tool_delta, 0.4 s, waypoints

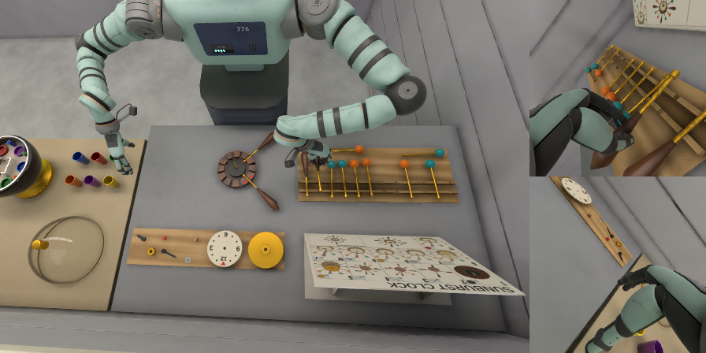R -494 778 371, -1 100 0, 7 0 -100, 81, tips 13 -10 103, 18 89 104, 3 90 105. L 125 808 357, 0 100 -1, -100 0 1, 13, tips 13 -26 104, 20 -51 105, 5 -52 105. Base. Camera 1619, -6 93 36, 100 6 0

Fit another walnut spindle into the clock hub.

R499500501 L477592463500499478487t501485495i499506499m500509496 B500500500
